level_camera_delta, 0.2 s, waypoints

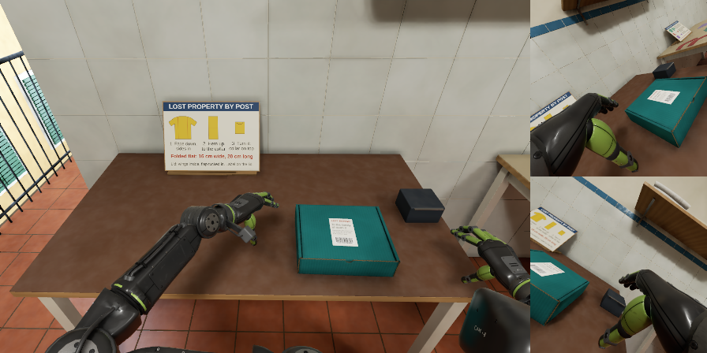R 491 601 470, -14 74 66, -6 -67 74, 96, tips 15 -12 123, 21 106 124, 4 106 125, -12 107 122, -28 104 102. L -7 568 556, 36 90 26, -47 42 -78, 96, tips 15 12 123, 21 -106 124, 4 -106 126, -13 -107 122, -28 -105 102. Base. Camera 1572, 0 60 80, 100 1 0

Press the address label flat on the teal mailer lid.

R500500500t500500500i500500500m500499500r500499500l500500500 L500500500500500500500t500500500i500500500m500500500r500500500l500500500 B500500500
